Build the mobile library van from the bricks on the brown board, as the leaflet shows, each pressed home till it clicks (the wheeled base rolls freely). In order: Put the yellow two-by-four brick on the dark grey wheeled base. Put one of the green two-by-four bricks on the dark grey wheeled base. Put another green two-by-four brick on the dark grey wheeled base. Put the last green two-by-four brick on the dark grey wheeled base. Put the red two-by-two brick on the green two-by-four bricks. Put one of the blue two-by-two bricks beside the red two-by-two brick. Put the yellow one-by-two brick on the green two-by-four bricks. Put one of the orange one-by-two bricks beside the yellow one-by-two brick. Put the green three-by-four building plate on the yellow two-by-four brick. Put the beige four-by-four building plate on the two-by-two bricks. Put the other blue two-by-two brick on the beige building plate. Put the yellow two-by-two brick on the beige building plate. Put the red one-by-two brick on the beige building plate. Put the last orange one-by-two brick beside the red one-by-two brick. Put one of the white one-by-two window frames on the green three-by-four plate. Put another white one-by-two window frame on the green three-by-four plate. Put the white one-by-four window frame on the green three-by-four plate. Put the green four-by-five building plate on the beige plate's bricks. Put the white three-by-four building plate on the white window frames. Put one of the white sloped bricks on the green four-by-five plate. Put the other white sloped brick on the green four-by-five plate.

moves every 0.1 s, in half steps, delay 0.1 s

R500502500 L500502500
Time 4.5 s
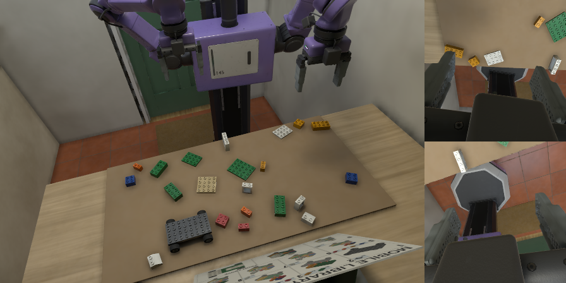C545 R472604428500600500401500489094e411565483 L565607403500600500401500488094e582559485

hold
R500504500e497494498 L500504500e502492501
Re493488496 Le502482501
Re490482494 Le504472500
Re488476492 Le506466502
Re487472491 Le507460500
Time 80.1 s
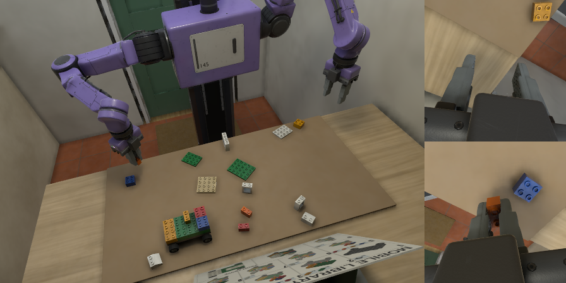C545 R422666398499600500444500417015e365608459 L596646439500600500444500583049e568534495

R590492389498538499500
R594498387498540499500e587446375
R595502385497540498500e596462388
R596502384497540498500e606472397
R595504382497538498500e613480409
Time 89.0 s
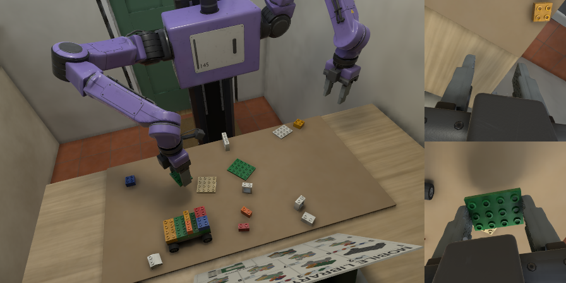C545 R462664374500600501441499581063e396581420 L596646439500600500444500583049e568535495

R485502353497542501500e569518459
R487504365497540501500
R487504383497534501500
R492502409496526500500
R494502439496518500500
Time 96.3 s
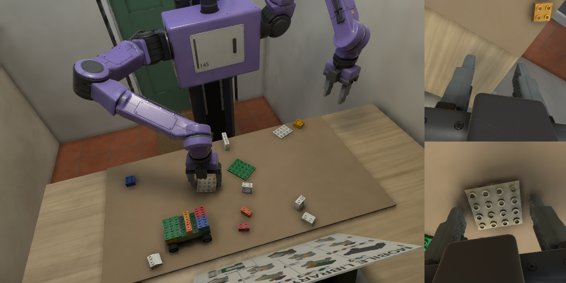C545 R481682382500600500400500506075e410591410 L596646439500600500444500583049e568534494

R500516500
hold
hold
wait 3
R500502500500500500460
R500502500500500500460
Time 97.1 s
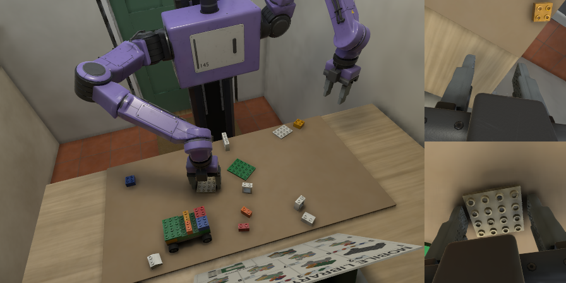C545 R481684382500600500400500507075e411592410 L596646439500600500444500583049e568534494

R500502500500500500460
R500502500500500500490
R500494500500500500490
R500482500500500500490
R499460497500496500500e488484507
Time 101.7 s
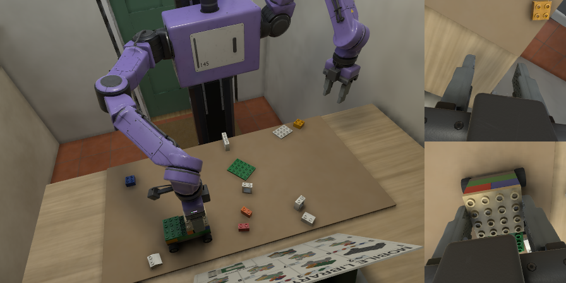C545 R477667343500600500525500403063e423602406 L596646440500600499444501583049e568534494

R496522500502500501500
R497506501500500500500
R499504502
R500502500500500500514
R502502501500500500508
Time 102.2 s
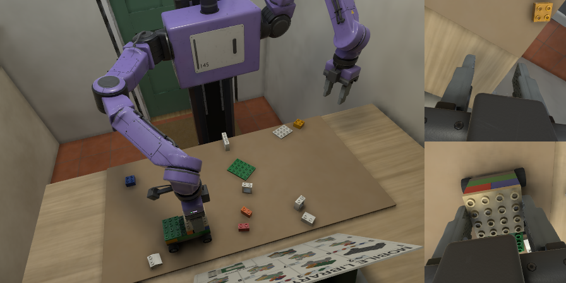C545 R476667343500600500525500403063e422602406 L596646439500600500444500583049e568535494

Re501510498
R500502500
R498500499
R498490499
R499478502
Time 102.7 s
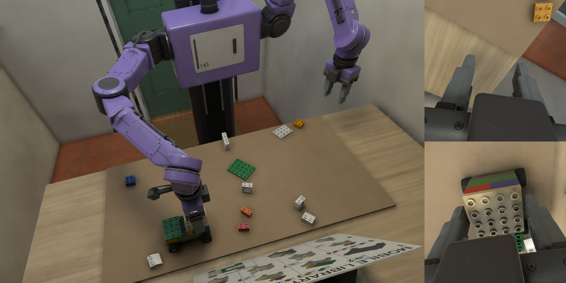C545 R476666343500600500525500403071e422602406 L596646439500600500444500583049e568534495

R493472507
R480472516500500500477
R456482531
R434492548
R408500565
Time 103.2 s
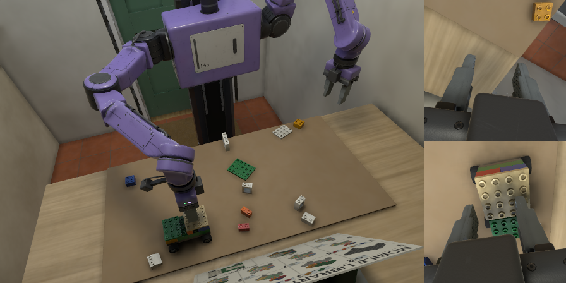C545 R472661346500600500525500403048e417599407 L596646439500600500444500583049e568534494

R390502579e375500558
R380502587e369508575
R375502591502502501500
R374504593
R374506593
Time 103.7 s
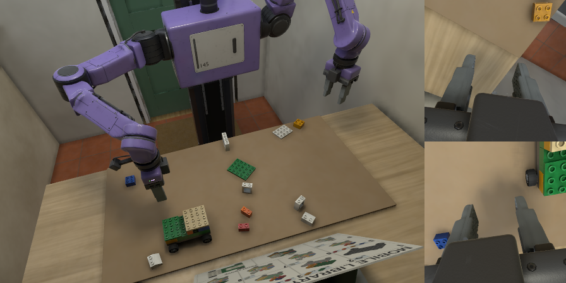C545 R444661367500600499524499403048e384599426 L596646439500600500444500583049e569534494

R375518591
R379534589
R392558580
R407576566
R433572549
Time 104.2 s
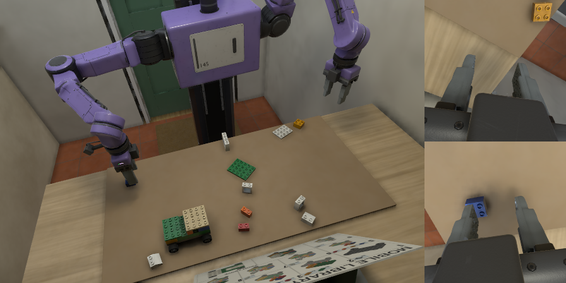C545 R420668384500600499524499403048e369603447 L596646439500600500444500583049e569534494

R458554532
R479530515
R491514506
hold
hold
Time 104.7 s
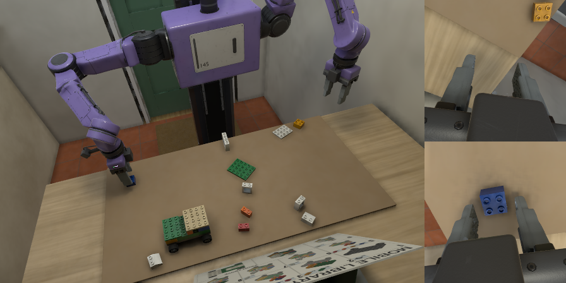C545 R413676390500600500524500403048e365606457 L596646439500600500444500583049e568534494

R501518503
R502534504500502500495
R501540503
R500532500500500500500
R500518500
R499510502
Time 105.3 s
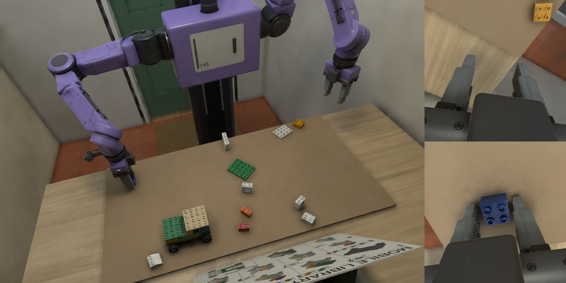C545 R413682390500600500524500403043e366606456 L596646439500600500444500583049e568534494

hold
hold
hold
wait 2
R500500500500500500460
R500500500500500500460
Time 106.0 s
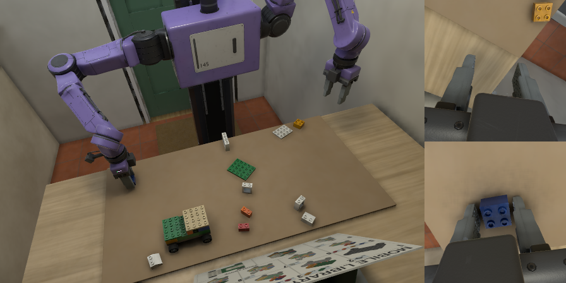C545 R413683390500600500524500403043e366606456 L596646439500600500444500583049e568534494

R500502500500500500465
hold
R500496500
R500482500
R502458494500504500500
R501432484500508500500
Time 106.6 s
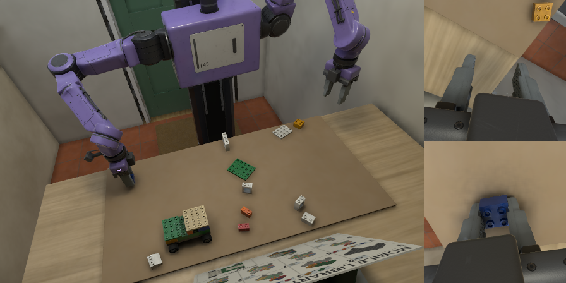C545 R413681390500600500524500403031e366606456 L596646439500600500444500583049e568534494

R502412461500518500500
R502404435500532500500
R501414413500542500500
R502436404500548500500
R501462413500542500500
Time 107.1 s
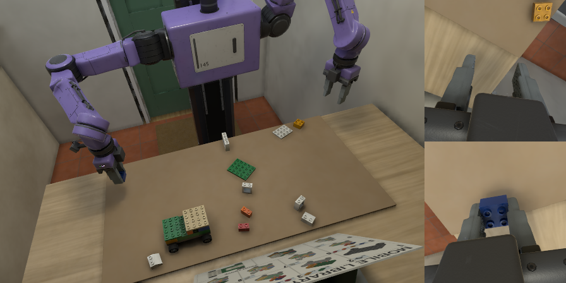C545 R413662378500600500503500400031e368604450 L596646439500600500444500583049e568534494

R501484436500532500500
R500496462499518502500
R501502484
hold
hold
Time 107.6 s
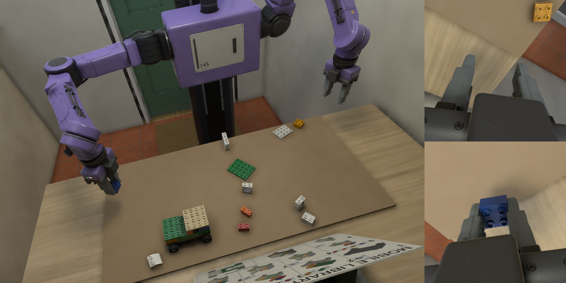C545 R413658366499600500484500401031e373601440 L596646439500600500444500583049e568534494

hold
B500500504
B500500515
B500500532
R503500499500500500500 L503502502 B500500547
R506500499 B500500559
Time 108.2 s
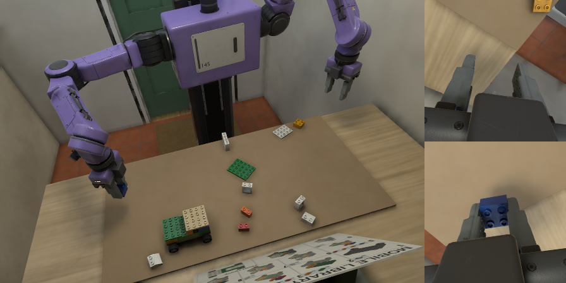C545 R422658362500600500490500400031e376601435 L600646446500600500439500579049e569534498

Re499508497 B500500567
R503502499 L501502503 B500500570
B500500569
B500500564
B500500555
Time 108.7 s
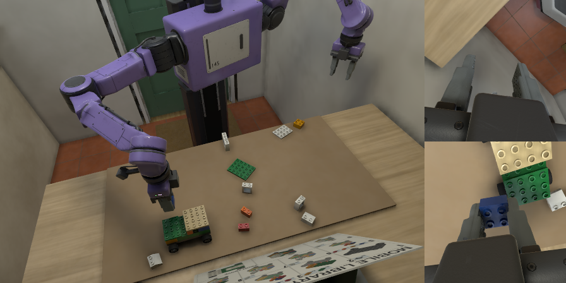C545 R462658350500600500515500401031e398602410 L613646475500600500421500562049e570535518

B500500542
R497502501 L498502499 B500500526
hold
R494502501 L498502496
R496502500
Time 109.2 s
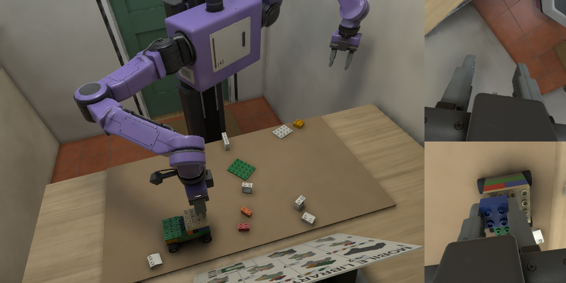C545 R479658348499600500526500403031e413602398 L616646489500600500415500553049e568535529

hold
hold
hold
hold
hold
R498506499
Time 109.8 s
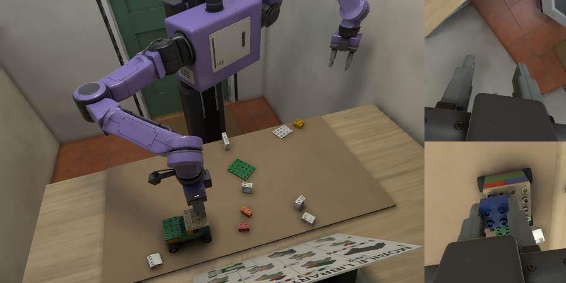C545 R478658348500600500525500403031e412602399 L616646489500600500415500553049e568535528

R499510497500502500500
R501518498
R501524498
R500524500
R500518500
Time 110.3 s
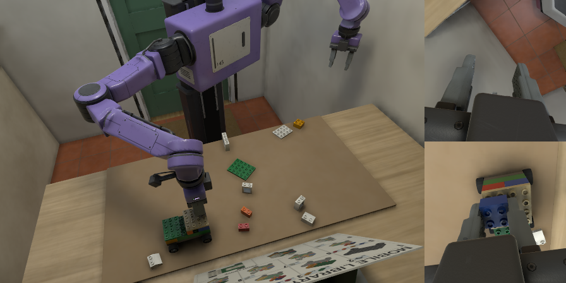C545 R478661347500600500525500403031e412602399 L616646489500600500415500553049e568535528

R499512502
R500508504
R498510503
R498514503
R497522501502500501500
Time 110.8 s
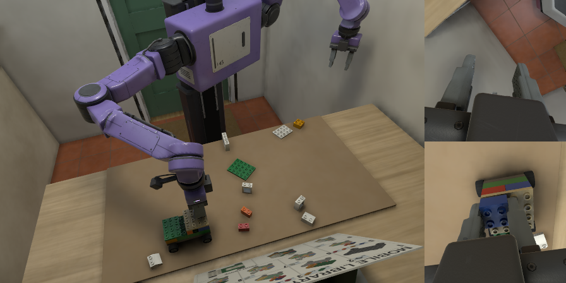C545 R478663348500600500525500403031e412602399 L616646489500600500415500553049e568535528

R496528500503500502500
R496526500
hold
hold
hold
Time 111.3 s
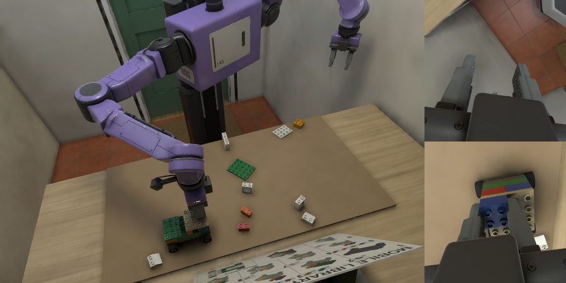C545 R478664347500600500525500403031e412602398 L616646489500600500415500553049e569535528

hold
hold
hold
R499514502502500501500
R500504500
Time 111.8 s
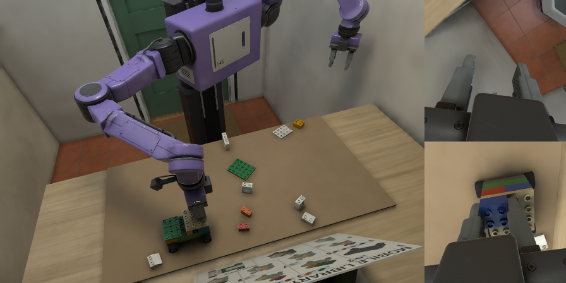C545 R478664347500600499525500403031e412602398 L616646489500600500415500553049e569535528

hold
R500502500500500500515
R499502502500500500508
R502500501
R502488501
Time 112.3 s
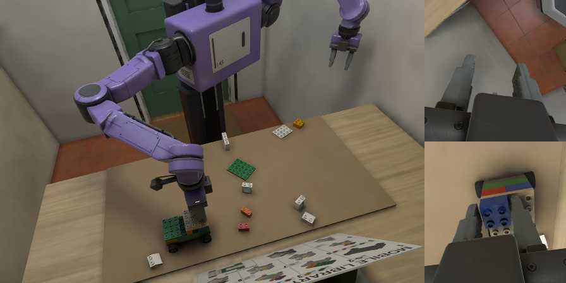C545 R478664347500600500525500403039e412602399 L616646489500600500415500553049e568535528

R502476501
R506464509500502500500
R519460519500506500500
R538472541500512500500
R558486561500516500510
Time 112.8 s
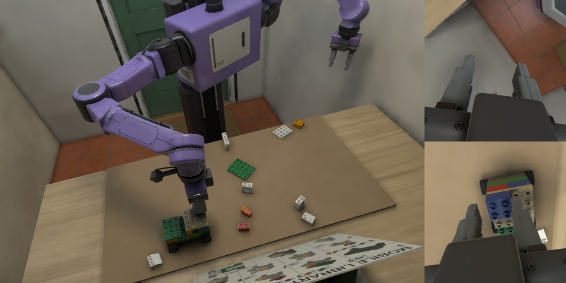C545 R480657350500600500523500403039e412601399 L616646489500600500415500553049e568535528

R578498586500524500500
R594502601500528500500
R602502611502530501500e549490472
R605502615503532499500e563486469
R606502616501532498500e575482468
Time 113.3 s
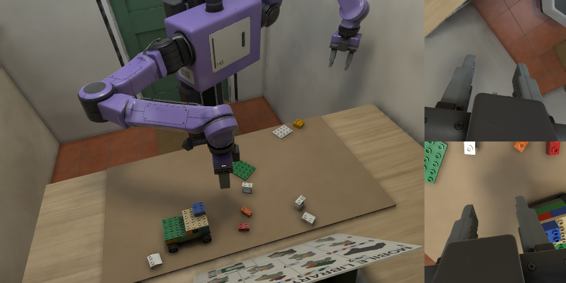C545 R502656373499600500500500400049e421599393 L616646489500600500415500553049e568535528

R606502616501532498500e587478468
R606502616501532498500e602474471
R608502617501532498500e613474475
R608502617501532498500e622472483
R608502617501532498500e629472492
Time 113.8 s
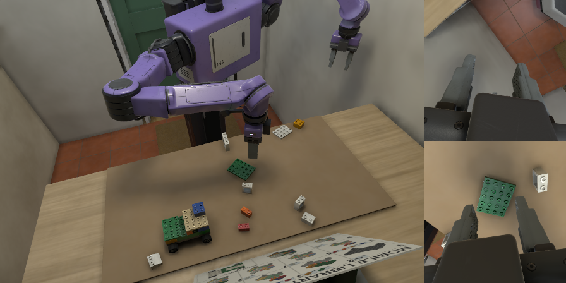C545 R524656396499600499477499403049e438594388 L616646489500600500415500553049e568534528

R608502617501532498500e633468504
R608502617501532498500e637470517
R608506617501532498500e640474530
R608512617501532498500e639484542
R606532616501532498500e637500553
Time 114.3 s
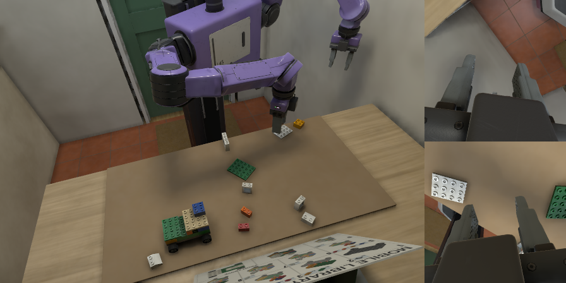C545 R548657422499600499453499412049e470587389 L616646489500600500415500553049e568535528

R606556613502532497500e634518562
R594580601502528497500e621540563
R581592585500522496500e602546563
R558580561499516497500e571546548
R539558539499510497500
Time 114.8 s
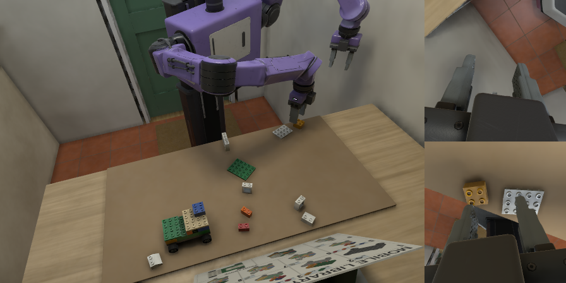C545 R569671445499600500435499424049e499591403 L616646489500600500415500553049e568535528

R519530519
R507514507
hold
R503502499501500498500
hold
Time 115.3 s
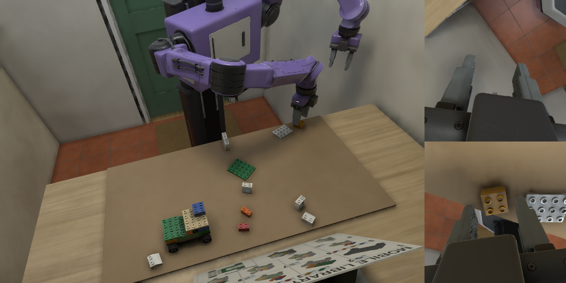C545 R573676448500600500433500426049e505595407 L616646489500600500415500553049e569534528

R501504498
R500518500500502500500
R500534500500502500494
R500538500
R500532500
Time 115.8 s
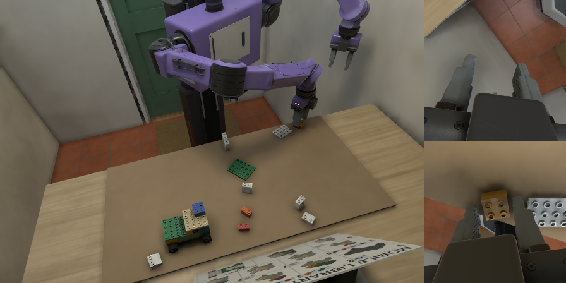C545 R573680448500600500432500427043e505597408 L616646489500600500415500553049e569534528

R500520500
hold
hold
hold
R500502500500500500460
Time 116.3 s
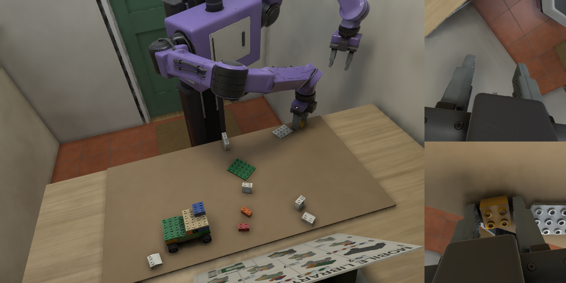C545 R573683448500600500432500427043e506599408 L616646489500600500415500553049e569534528

R500502500500500500460
R500502500500500500469
hold
R500498500
R500488500e497496498
R498470499e491490492
R490442489500502500500
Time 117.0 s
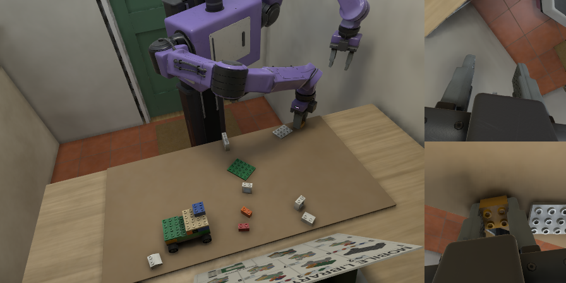C545 R573682448500600500432500427031e506598408 L616646489500600500415500553049e568535528

R482414476500504500500
R461400454500508500500e444436464
R442398432500510500500e419436453
R420418406499514502500e395450442
R407440390501516503500e380462442
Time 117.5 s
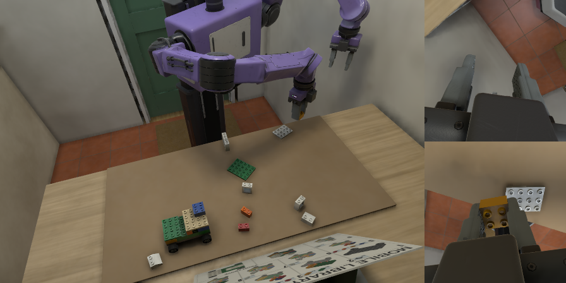C545 R567664441501600500429501429031e496587401 L616647489500600500415500553049e569535528

R399470380501518503500e371480446
R396488376501518503500e367496452
R395500375501518503500e365508463
R395504375499520502500e367516474
R395504375499520502500e369520485
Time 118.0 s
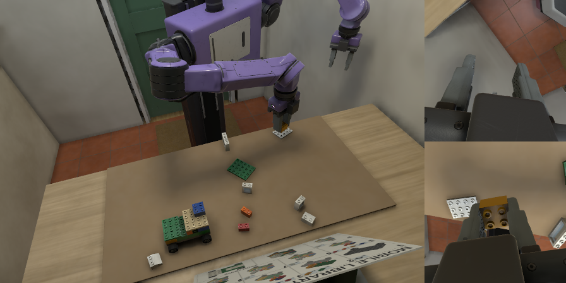C545 R545656415501600500421501439031e467583390 L616646489500600500415500553049e569535528

R395502375499520502500e375522495
R394504377501518503500e381524504
R395504375501518503500e388530511
R393504374499518502500
R393504374499520502500
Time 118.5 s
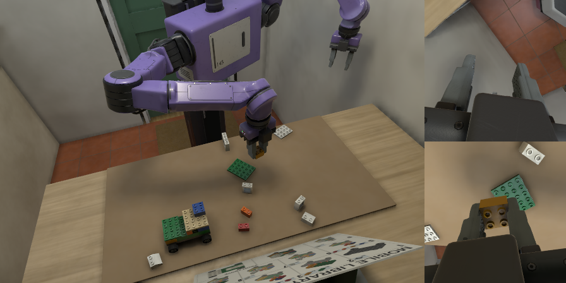C545 R522656387501600501412501452031e438589389 L616646489500600500415500553049e569535528

R393502374499520502500
R395504375499520502500
R395504375499518502500e449524520
R397504379499518502500e464520515
R407504390499516502500e477516509
